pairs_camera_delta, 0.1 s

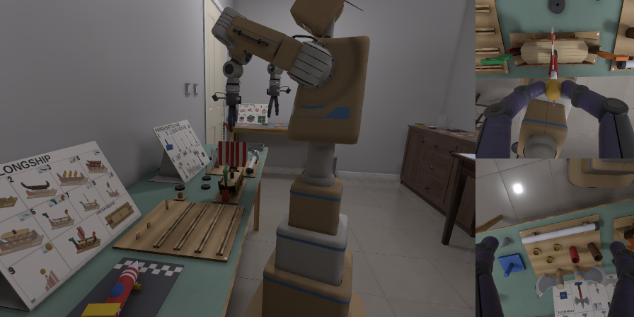R 193 -241 1391, -2 97 25, -42 22 -88, 126, tips 0 -74 146, 0 74 147. L -25 -129 1088, -3 97 25, 15 -24 96, 15, tips 0 15 145, 0 -17 146. Base. Camera 423, 2 -97 -25

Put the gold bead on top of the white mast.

R: position x=+0 y=+0 z=+0 index index_x=+0 index_y=+0 index_z=+0 | L: position x=+1 y=+4 z=+1 grip=-15 thumb thumb_x=+0 thumb_y=-12 thumb_z=-5 index index_x=+0 index_y=+19 index_z=-8 | base forward=+0 left=+0 turn_left=+0.0
